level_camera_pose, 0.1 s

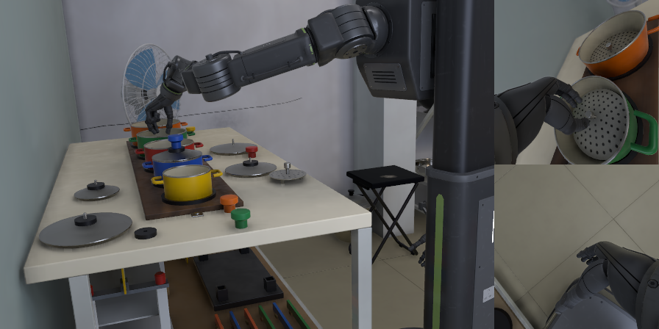R 533 736 1570, -76 64 -15, 53 73 43, 81, tips 13 -10 103, 18 89 104, 3 90 105, -11 90 102, -24 88 86. L -272 240 1482, -1 100 0, 91 1 -42, 30, tips 13 -18 104, 20 -60 105, 5 -60 105, -8 -34 51, -18 -34 46. Base. Camera 1177, -1 24 97, 100 6 0
R633684643424564485553573543081t500500500i500500500m500500500r500500500l500500500 L432560621499600500591501458030t500500500i500500500m500500500r500500500l500500500 B500500500

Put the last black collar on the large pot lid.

L432553621499600500591500458037t500506500i500494500m500493500r500500501l501501502
